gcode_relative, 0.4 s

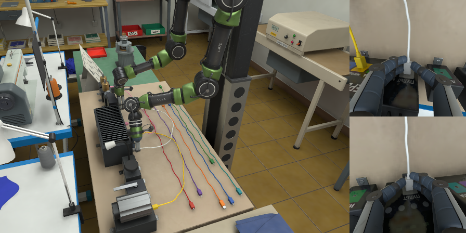R 437 -273 850, 2 15 -99, -6 99 15, 7, tips 0 -11 144, 12 12 147, -12 16 147. L 436 135 865, 1 -13 -99, 4 99 -13, 7, tips 0 13 144, 12 -9 147, -12 -13 146. Base. Camera 629 1124 1768, -30 -76 -58, -94 34 4

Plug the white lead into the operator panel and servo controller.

T1 G91 G1 X-0.1 Y-0.1 Z0.0 A0.0 B0.0 C0.0 S0.0
T2 G91 G1 X-0.1 Y-0.1 Z0.0 A0.0 B0.0 C0.0 S0.0
M100 (base) -0.5 0.0 0.0
